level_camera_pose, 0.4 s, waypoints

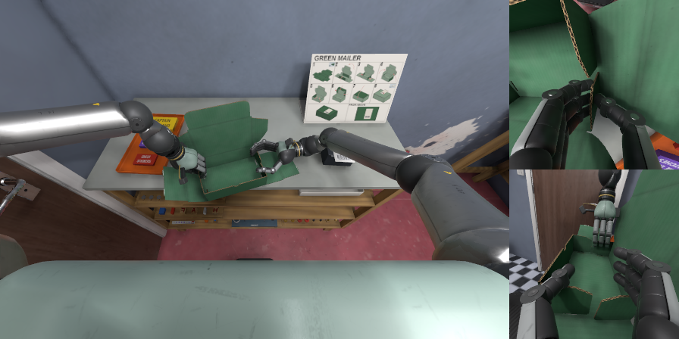R 10 554 401, -96 6 -27, -28 -27 92, 59, tips 0 -39 145, 23 37 147, 0 37 147, -23 38 147. L -218 589 373, 19 97 16, -97 20 -10, 0, tips 0 7 143, 23 -9 146, 0 -7 146, -23 -6 147. Base. Head 0 57. Camera 1466, 0 84 54, 100 0 0
R502638350404506473472473592059t500500500i500500500m500500500r500500500 L445647343519597516403520490000t500500500i500500500m500500500r500500500 B500500500 E500500

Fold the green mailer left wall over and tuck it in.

R502642351404506472471479594061t500498501r500500499 Lt500475484i500515494m500515493r500516492
